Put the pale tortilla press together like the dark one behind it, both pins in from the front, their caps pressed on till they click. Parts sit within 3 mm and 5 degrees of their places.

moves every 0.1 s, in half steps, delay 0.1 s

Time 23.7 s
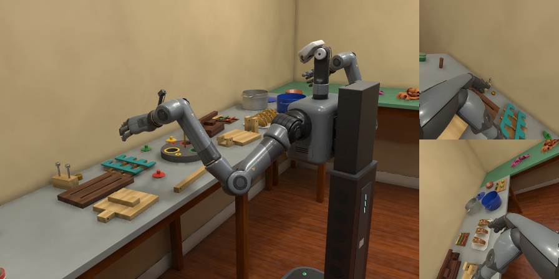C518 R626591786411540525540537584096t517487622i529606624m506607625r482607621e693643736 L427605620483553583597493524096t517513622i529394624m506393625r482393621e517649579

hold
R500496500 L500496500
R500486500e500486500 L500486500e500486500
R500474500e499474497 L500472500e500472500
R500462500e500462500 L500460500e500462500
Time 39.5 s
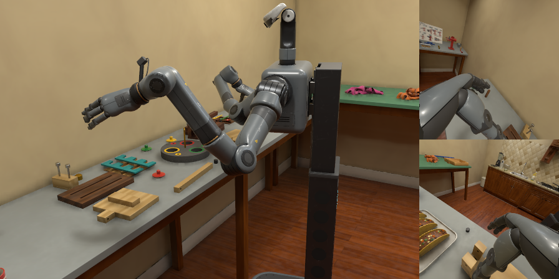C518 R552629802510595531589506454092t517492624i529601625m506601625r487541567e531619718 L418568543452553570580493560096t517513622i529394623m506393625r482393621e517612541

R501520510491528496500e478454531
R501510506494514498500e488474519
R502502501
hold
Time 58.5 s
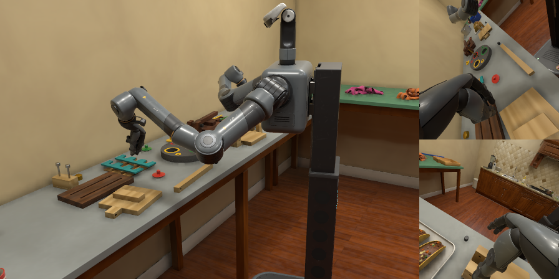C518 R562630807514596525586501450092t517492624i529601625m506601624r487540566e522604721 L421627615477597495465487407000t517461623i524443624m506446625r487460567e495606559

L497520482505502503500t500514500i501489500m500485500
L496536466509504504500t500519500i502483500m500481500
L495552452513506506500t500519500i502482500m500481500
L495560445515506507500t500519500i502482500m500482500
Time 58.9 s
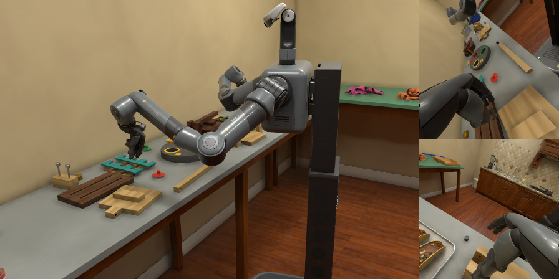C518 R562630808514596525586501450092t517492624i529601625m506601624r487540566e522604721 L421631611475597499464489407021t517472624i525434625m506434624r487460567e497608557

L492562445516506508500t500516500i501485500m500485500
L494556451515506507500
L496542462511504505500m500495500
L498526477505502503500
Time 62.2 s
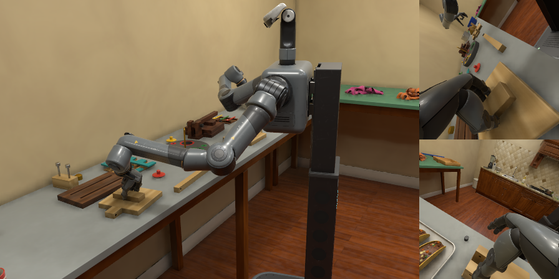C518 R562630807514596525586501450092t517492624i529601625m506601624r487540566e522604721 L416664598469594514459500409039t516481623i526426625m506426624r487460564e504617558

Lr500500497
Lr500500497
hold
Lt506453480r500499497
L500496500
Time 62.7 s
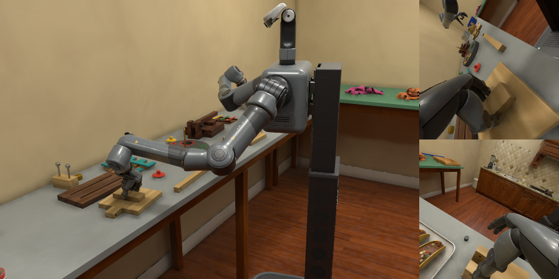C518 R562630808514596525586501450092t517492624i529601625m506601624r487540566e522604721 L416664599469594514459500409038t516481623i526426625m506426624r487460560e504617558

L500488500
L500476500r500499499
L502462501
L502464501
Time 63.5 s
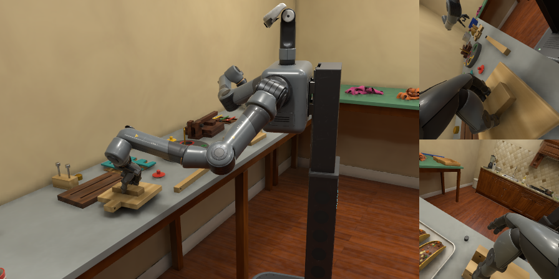C518 R562630808514596525586501450092t517492624i529601625m506601624r487540566e522604721 L416657599469594514459500409038t516481623i526426625m506426625r486457557e504615556

L508480522494500498500
L516460546488498497500
L523440567483496496500
L529432581482496495500
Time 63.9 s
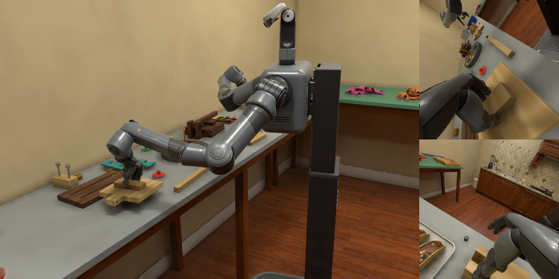C518 R561629807514596526586501450092t517492624i529601625m506601624r487540566e522604721 L418653604471595508460495409038t516481623i526426625m506426625r486457557e503615557

L531428584482492495500
L531430584483490496500
L531430584488486497500
L531430584489484498500
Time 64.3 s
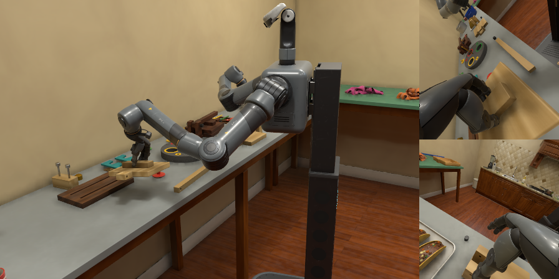C518 R562630808514596525586501450092t517492624i529601625m506601624r487540566e522604721 L424638622473596493465483408038t516481623i526426625m506426625r486457557e498613560

L531428584492482497500
L530428583496480500500
L530430583498478499500
L530434579499476497500
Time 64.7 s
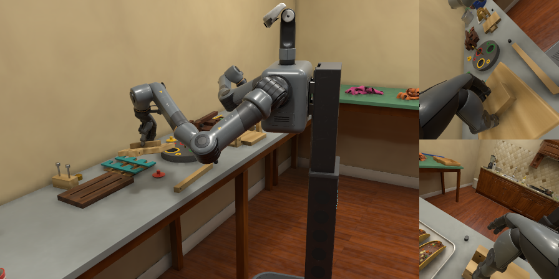C518 R561630808514596525586501450092t517492624i529601625m506601624r487540566e522604721 L430624640476596484479479405038t516481623i526426625m506426625r486457557e492610568

L525444564501480498500
L517458547502486501500
L511476524502492501500t508454480
hold
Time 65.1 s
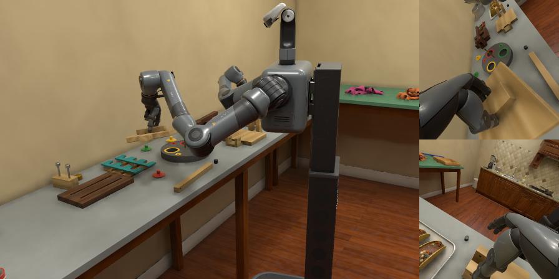C518 R562630808514596525586501450092t517492624i529601625m506601624r487540566e522604721 L435614652479596481491479403038t516481623i526426625m506426625r486457557e487607577

L501496498
hold
B500500499
B500500494
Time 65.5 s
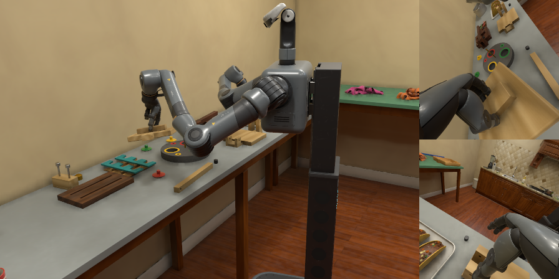C518 R561630807514596525586501450092t517492624i529601625m506601624r487540566e522604721 L435614652479596481492479403038t518481623i526426625m506426625r486457557e486606577

B500500485
B500500472
R506500502 L504496505 B500500461
B500500451
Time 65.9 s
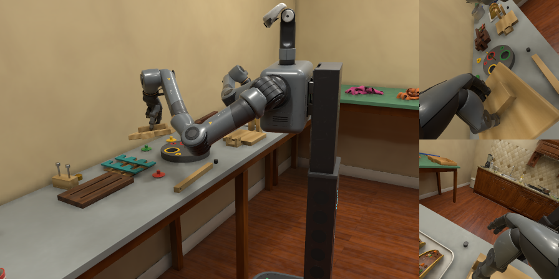C518 R570629808515596525584501445092t517492624i529601625m506601624r487540566e525604724 L436614660478596482487479403038t518481623i526426625m506426625r486457557e484606581

B500500443
R504502500 L503494502t505454480 B500500436
B500500430
L504494500 B500500425
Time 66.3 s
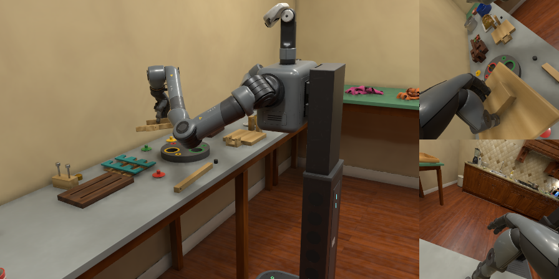C518 R601630808519596522573501431092t517492624i529601625m506601624r487540566e540604733 L442614687475596486470479407038t518481623i526426625m506426625r486457557e476606599

B500500422
R504500500 B500500420
B500500419
B500500421
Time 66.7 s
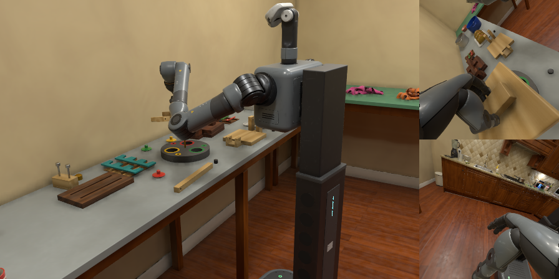C518 R640630800524596516555501416092t517492624i529601625m506601624r487540566e562604741 L457614719473596492449479417038t517481623i526426625m506426625r486457557e469606625

B500500425
R499498497 B501500429
B501500436
B500500443
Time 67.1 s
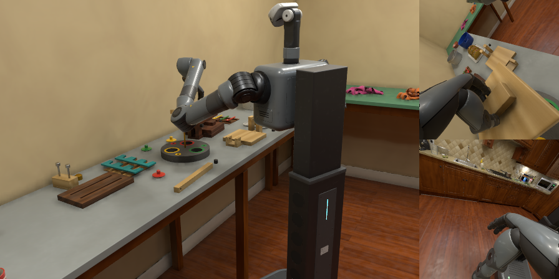C518 R674630784527596511535501406092t517493624i529601625m506601624r487540566e585604743 L478614745472596499432479430038t517481623i526426625m506426625r486457557e469606652

L499496497 B500500452
R499498497 B500500463
R498498499 L498496496 B500500474
B500500484
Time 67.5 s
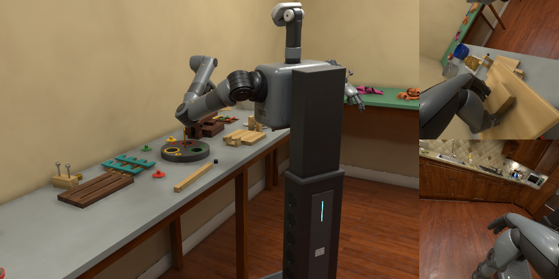C518 R693630771528596507522501402092t517493624i529601625m506601624r487540566e601604742 L493614759472596502423479440038t517481623i526426625m506426625r486457557e472606669

R496498500 L495496497
hold
hold
hold
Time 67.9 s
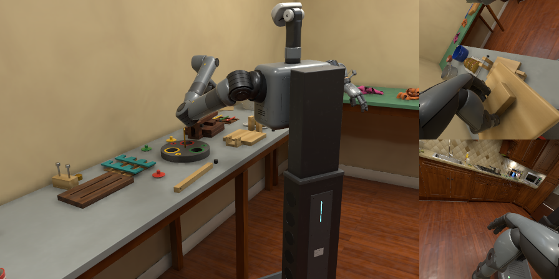C518 R694630769528596507520501402092t517493624i529601625m506601624r487540566e604604741 L494614760472596503422479441038t517481623i526426625m506426625r486457557e473606672

R503500499 Lt504454480m500524490
hold
hold
hold
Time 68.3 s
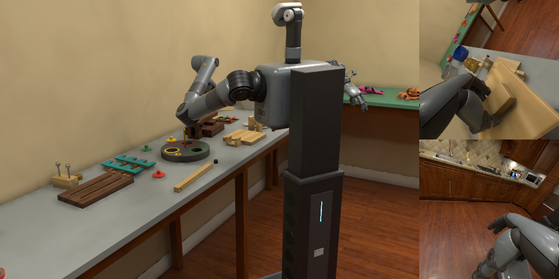C518 R694630770528596507520501402092t517493624i529601625m506601624r487540566e603604742 L494614760472596503422479441038t516481623i526426625m506426625r486457557e473606672

hold
Re485470509
Re474442519
R500498500e473430520
Re476428518
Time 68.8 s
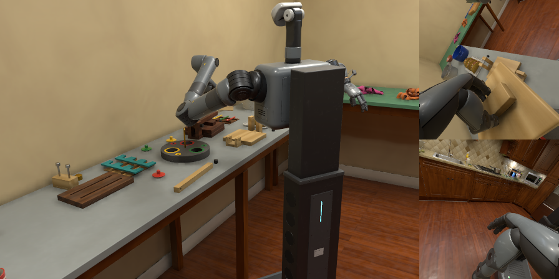C518 R694630769528596507520501402092t517493624i529601625m506601624r487540566e601598744 L494614760472596503422479441038t516481623i526426625m506426625r486457557e473606672

R500498500e482424517
R500498500e487426513
Re494424513
Re500422512 Lt507454481
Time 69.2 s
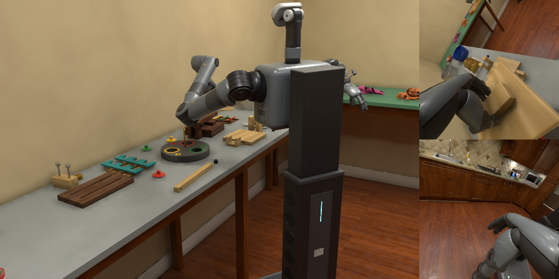C518 R694630769528596507520501402092t517493624i529601625m506601624r487540566e597582747 L494614760472596503422479441038t516481623i526426625m506426625r486457557e473606672

R496498500506494502500e492440502 L517502504503498499500
R486496500517486504500 L537508512506494499500
R476496497525478509500e458456480 L562520521508490498500
R470498495530470512500e459444476 L581528529513488499500
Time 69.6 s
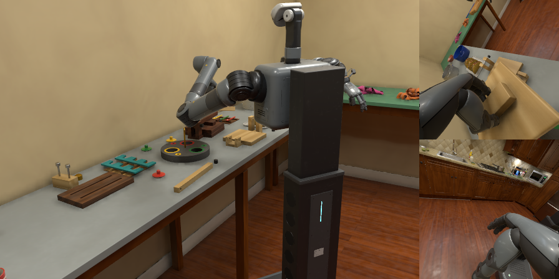C518 R693629770526596513524507403092t517493624i529601625m506601624r487540566e594569748 L498615762472596504423481439038t516481623i526426625m506426625r486457557e474607672

R467496500535466513500e461438472 L594530532514486500500
R467496503534464510500 L597532534516486498500
R471494505532462506500 L597532534514486497500
R470496509529458502500 L597532534514484497500
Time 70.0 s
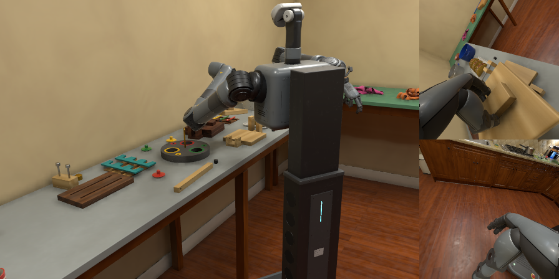C518 R685629771511590541545532417092t517493624i529601625m506601624r487540566e586557742 L516622769472596510430487430038t517481623i526426625m506426625r486457557e481613676

R472498513526456500500 L596532536516484498500
R475498517524454496500e507438485 L594532534516486498500
R477498521519454493500 L581526529513488499500
R478498524516454489500 L565520521510490499500
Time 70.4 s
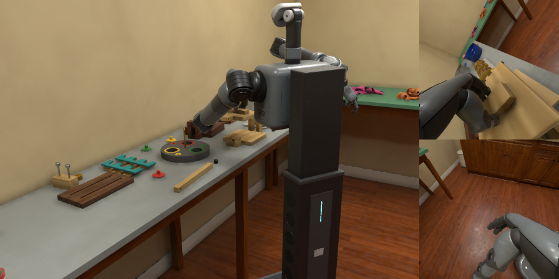C518 R678628775494580560568547444092t517493624i529601625m506601624r487540567e584544737 L536630777472595516438495422038t517481623i526426625m506426625r486457557e491618681

R479498525514452485500 L540512512508494498500
R478496526509452482500 L517502504
R478496526506452480500
R480496528507452478500 L498496499
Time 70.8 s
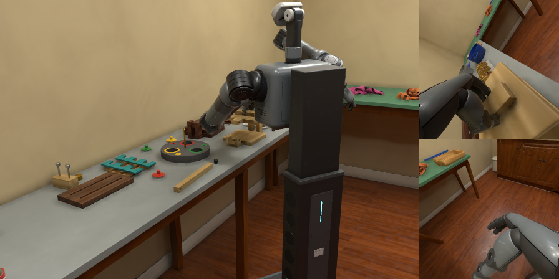C518 R673628781480574564587543477092t517493624i529601625m506601624r487540567e587537736 L546634781472594520442500418038t517481623i526426625m506426625r486457557e497619683

R481498526507454478500
R481498526506454475500
R480500523505454474500
R480498520505454474500
